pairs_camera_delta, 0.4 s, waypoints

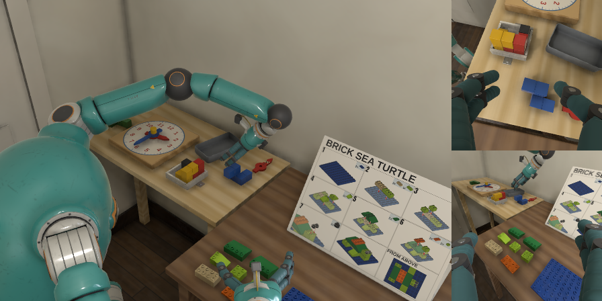R 64 243 1013, 3 -34 94, 99 -10 -6, 126, tips 0 -75 146, 12 74 147, -12 74 147. L 24 7 1495, -54 43 72, 52 -51 69, 72, tips 0 45 145, 12 -44 147, -12 -44 147. Base. Camera 1013, 1 -81 -58

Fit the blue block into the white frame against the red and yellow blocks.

R: position x=+0 y=+0 z=+0 rotation rx=+0.0 ry=+0.0 rz=+0.0 | L: position x=+19 y=+20 z=+16 rotation rx=+0.0 ry=+9.6 rz=+8.3 grip=+1 thumb thumb_x=+0 thumb_y=+0 thumb_z=+0 index index_x=+0 index_y=+0 index_z=+0 middle middle_x=+0 middle_y=+0 middle_z=+0
